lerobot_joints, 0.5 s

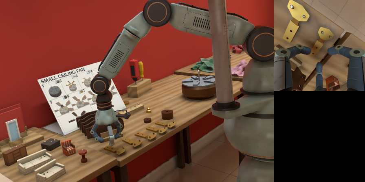R joints -57 60 79 -7 39 -50, 306 501 43, 0 -1 -100, -39 92 -1, 48, tips 0 -32 133, 28 16 133, -28 16 133. Torso joints 314. Base. Camera -889 845 617, 89 -36 -29, -41 -91 -11
{"j1.pos": -57.1, "j2.pos": 59.8, "j3.pos": 79.2, "j4.pos": -6.7, "j5.pos": 38.9, "j6.pos": -50.4, "grip.pos": 34, "thumb_x.pos": 0.0, "thumb_y.pos": -32.3, "thumb_z.pos": 132.8, "index_x.pos": 27.9, "index_y.pos": 16.0, "index_z.pos": 132.6, "middle_x.pos": -27.9, "middle_y.pos": 16.0, "middle_z.pos": 132.6, "t1.pos": 313.7, "forward.pos": 0.0, "left.pos": 0.0, "turn_left.pos": 0.0}

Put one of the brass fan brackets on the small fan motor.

{"j1.pos": -56.5, "j2.pos": 63.7, "j3.pos": 76.7, "j4.pos": -6.0, "j5.pos": 37.6, "j6.pos": -51.8, "grip.pos": 34, "thumb_x.pos": 0.0, "thumb_y.pos": -32.6, "thumb_z.pos": 132.6, "index_x.pos": 28.2, "index_y.pos": 16.1, "index_z.pos": 132.7, "middle_x.pos": -28.2, "middle_y.pos": 16.1, "middle_z.pos": 132.7, "t1.pos": 313.7, "forward.pos": 0.1, "left.pos": 0.0, "turn_left.pos": 0.0}
